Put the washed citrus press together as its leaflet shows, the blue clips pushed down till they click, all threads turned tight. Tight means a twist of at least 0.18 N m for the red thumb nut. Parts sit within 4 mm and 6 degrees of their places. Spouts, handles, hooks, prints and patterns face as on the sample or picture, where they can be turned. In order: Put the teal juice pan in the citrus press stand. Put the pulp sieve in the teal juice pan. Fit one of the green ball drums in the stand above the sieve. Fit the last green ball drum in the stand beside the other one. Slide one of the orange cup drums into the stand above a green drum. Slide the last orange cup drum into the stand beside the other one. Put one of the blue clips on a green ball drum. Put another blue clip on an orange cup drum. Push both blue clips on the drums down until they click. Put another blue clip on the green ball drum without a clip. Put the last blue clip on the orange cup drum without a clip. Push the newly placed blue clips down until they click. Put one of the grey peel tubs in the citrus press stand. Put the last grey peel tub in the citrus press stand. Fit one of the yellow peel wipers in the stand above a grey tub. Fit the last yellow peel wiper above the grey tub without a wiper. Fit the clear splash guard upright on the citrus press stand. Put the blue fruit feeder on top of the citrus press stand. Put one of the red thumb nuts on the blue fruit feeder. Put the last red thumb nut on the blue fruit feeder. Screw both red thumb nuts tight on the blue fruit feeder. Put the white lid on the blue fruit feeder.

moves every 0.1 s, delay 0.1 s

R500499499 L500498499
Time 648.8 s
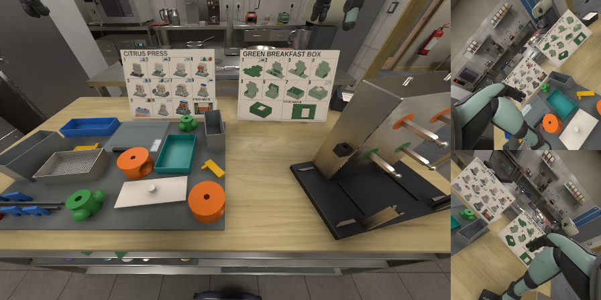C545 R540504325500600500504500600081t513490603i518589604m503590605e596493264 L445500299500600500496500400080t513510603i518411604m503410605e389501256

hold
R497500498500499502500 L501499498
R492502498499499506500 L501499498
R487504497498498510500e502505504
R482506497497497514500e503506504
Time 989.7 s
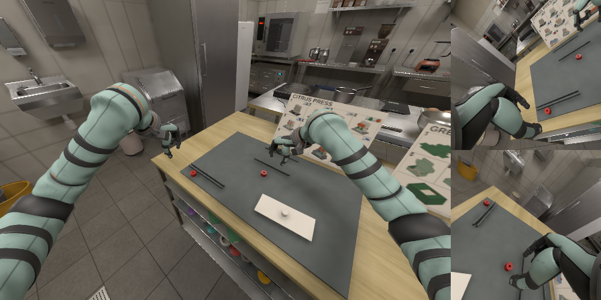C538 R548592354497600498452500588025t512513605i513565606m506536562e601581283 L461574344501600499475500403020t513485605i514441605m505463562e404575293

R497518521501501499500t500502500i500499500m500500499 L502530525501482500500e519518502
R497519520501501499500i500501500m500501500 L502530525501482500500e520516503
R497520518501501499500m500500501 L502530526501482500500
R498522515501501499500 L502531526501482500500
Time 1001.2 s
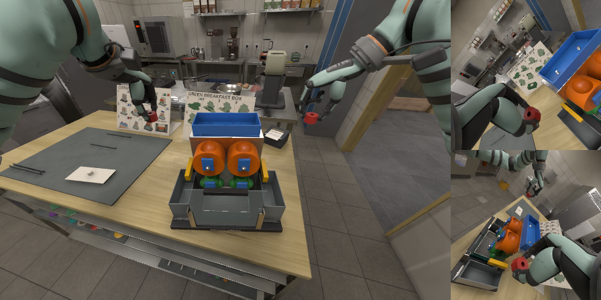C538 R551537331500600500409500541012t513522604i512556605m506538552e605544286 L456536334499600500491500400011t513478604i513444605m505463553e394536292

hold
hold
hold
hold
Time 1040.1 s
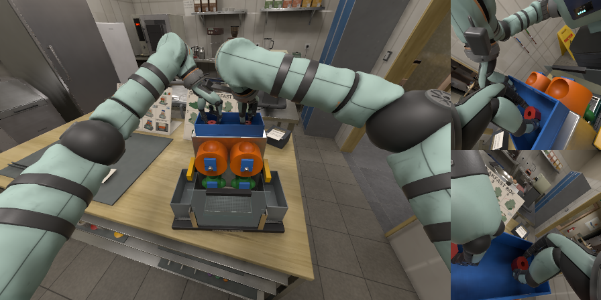C538 R518555355500600500558500581012t514522604i513556605m505538553e569525299 L491555356500600499405501532011t514478604i512444605m506463553e439540307

R499498497500500500500 L498498497
hold
L498498497
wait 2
R499498497499497499500t500503500i500494499 L498498497500497500500t500495499i501506499
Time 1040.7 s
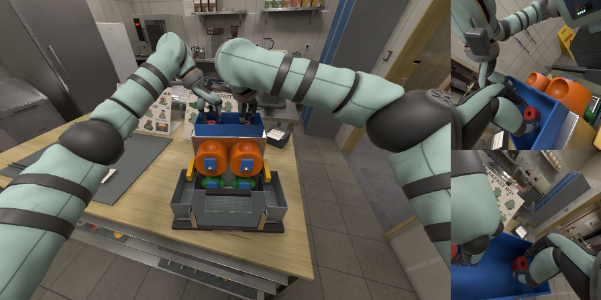C538 R518555355500600501558500581012t514522604i513556605m505538553e568525298 L490555356500600499405500532011t513478604i512444605m506463553e439540307

R499498497499492499500t501500500i500499500 L498498497500493500500t501500500i500501500
R499498497500485500500t500499500i500501500 L498498497500485500500t500501500i500499500
R499499498500477500500t500498500i501501500 L499498497500476500500t500502500i500499500
R499499498499466500500t500497500i501501500 L499499498500465501500t500503500i500499500
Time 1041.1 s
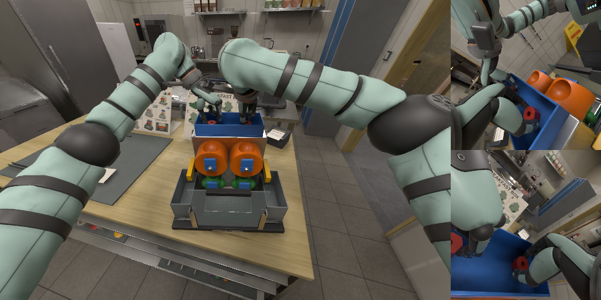C538 R518555354500600501548499588014t514521604i513558606m505538553e571528299 L490555356500600499402500521013t513478604i512442606m506463553e435542307

R499499498499457500500t500498500 L499499499500457500500i500498500
R500499499500454500500t500499500e517540501 L499499499500453500500t500502500i500498499e474506494
R501499499500454500500i500499499 L499499499500453500500
R501499499500453500500i500501500m500500501 L500499499501453500500
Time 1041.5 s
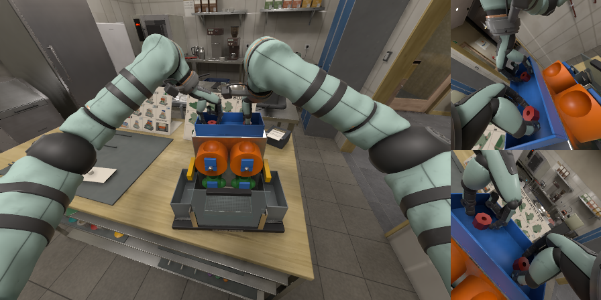C538 R517555355500600500490500600017t514519604i513560606m505538553e580542300 L490555356499600499408499461017t513481604i512439606m506463553e422545305

R501499499500453500500m500500502 L501498499501453499500
R501499499500454500500t499500500m500499503e491518502 L500497499500453499500
R501499499501454499500t499499500m500499505 L500498498500453500500m500500501
R500499499501453499500m500500505 L500499498500453500500t500501500m500501505
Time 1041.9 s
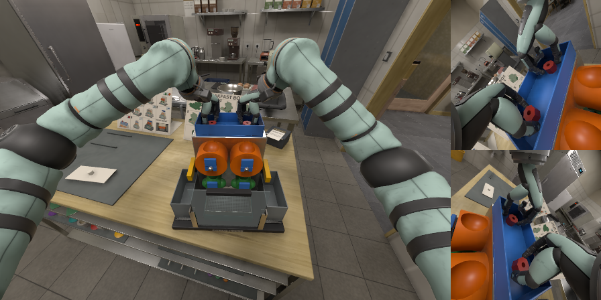C538 R518555355500600499428500569017t514519604i513561606m505537555e581552300 L490555356500600499457499410018t513482604i512439605m506463553e418538303

R500499498500453500500i499500500m500500505 L501498499500452500500m500500505
R500499498500454500500 L500498499500452500500m500500505
R500498499501457500500m500500502 L500498498500456500500m500500505
R499498498501473500500 L500497498501473500500
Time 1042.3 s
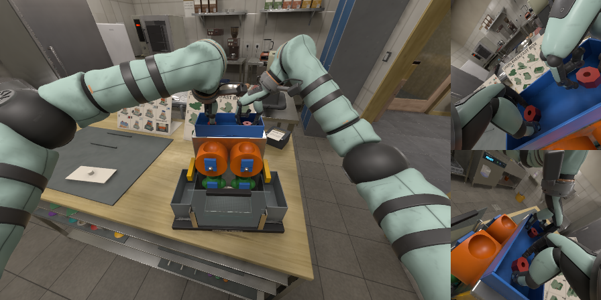C538 R518555355500600500400500505018t513518604i513561606m505537561e571549302 L490556356500600499527499404018t513482604i512439605m506463558e429523302

Rm500500501
hold
Rt499499501 L500499498500500500500
L500499499
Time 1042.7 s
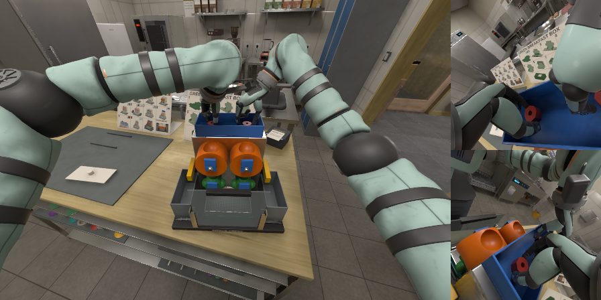C538 R518555355500600500402500481018t513518604i513561606m505536562e566545303 L490555356500600500549500413018t513482604i512439605m506463562e435518301

hold
hold
hold
L501499499
hold
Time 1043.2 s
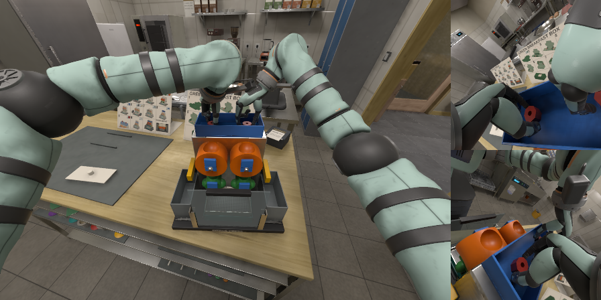C538 R518555355500600500402500482019t512517605i513561606m505536562e566545303 L490555356500600500549500413018t513482604i512439605m506463562e435519301

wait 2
Rt500507500i500493500 Lt500495500i500504500
hold
Rt500507500i500493500
Rt500503499 Lt500501500i500504500
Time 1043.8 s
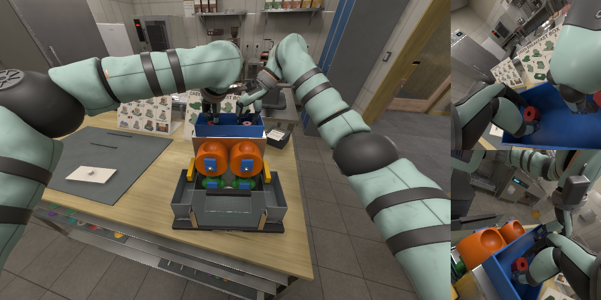C538 R518555355500600500402500482014t512520605i513556606m505536562e566545303 L490555356500600500549500413014t513479604i512441605m506463562e435519301

Rt501507498i501493498
Rt501511497i502489497m500500498 Lt500498500i501501500
Rt501514496i502488496m500500497 Lt500493499i501504499m500500499
Lt501489498i502508498m500500497
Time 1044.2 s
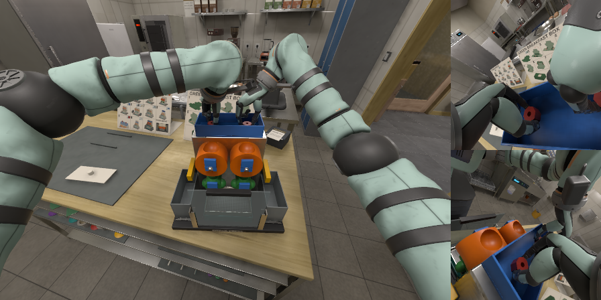C538 R518555355500600500402500482012t513521605i513555606m505537561e566545303 L490555356500600500549500413013t513479605i513443605m506463562e435519301

R500498498500512500500m500500497 L499499498500512500500i501509498
R500498498500533500500t501513497e523521498 L499499499499533499500t501489497i501510497m500500497e473529506
R500498498500548500500m500500497 L500498499500548499500m500500497
R500498499500553500500 L499498499501552500500
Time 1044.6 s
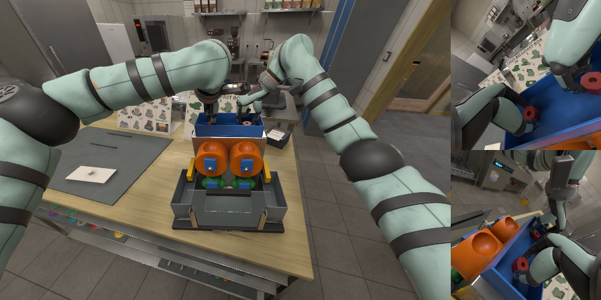C538 R518555355501600500401501515012t511522605i513555606m506537558e571549302 L490555356501600499518499402011t513477604i513444605m506463558e429524302

R500498498500553500500e521503495 L499499498500553500500m500500497
R500498498500553501500t503513497m500500498 L500499498500553500500
R500498498500553501500 L500498499500553499500
R500498497500553500500 L500498499500553499500i502510498m500500498
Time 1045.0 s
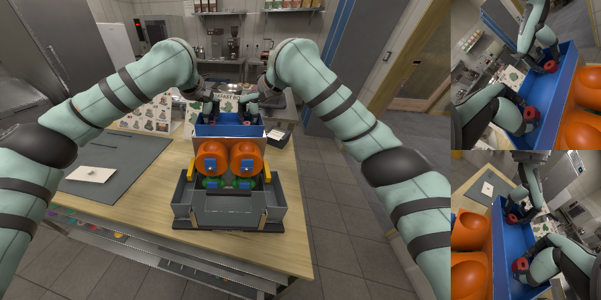C538 R518555355500600500443501582011t511522605i513555606m506537555e582551300 L490555356499600499442499418011t514477604i512443605m506463555e418539303

R499498498500553500500t504512497m500501498e487472502 L500498499500553499500
R499498498500553500500 L500498498500553500500
R500498497500553500500 L500499498501553500500t499490498m500499499
R499498497500553499500 L500499498501553500500
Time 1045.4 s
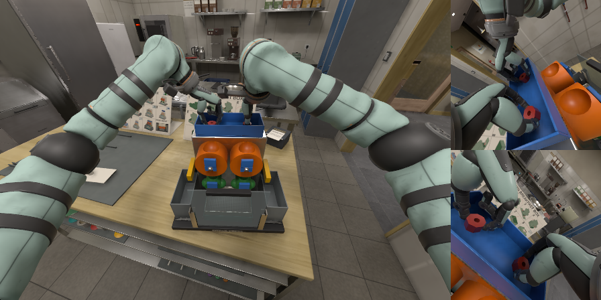C538 R518556355500600500519500598011t511523604i512556606m506538553e578538300 L490555356500600498401499485011t514477604i513443605m506463553e424545305

R499498498500541499500 L500499498501541500500
R500497498500520500500 L500499497501520500500
hold
hold
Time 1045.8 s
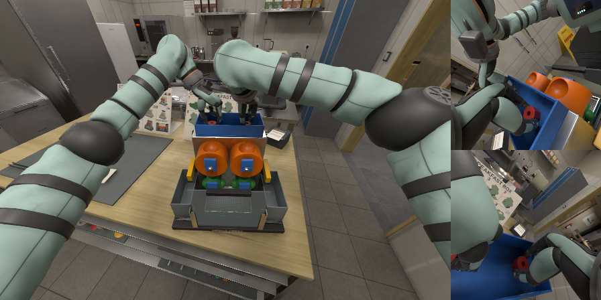C538 R518555355500600500563500578011t512523604i512556606m506538553e567524299 L490555356501600499406501533011t513477605i513444605m506462553e439540307

R499498497500497499500t502508498i501490497 L499498498500497501500t500492498i501508498
R499498497500493499500t501503499i501496499 L499498498500492501500t500497499i500503499
R499498498500485500500t500499500i500501500 L499499498500485500500t500501500i500499500
R499498498500476500500e515525505 L499499498500476500500t500501500i500499500
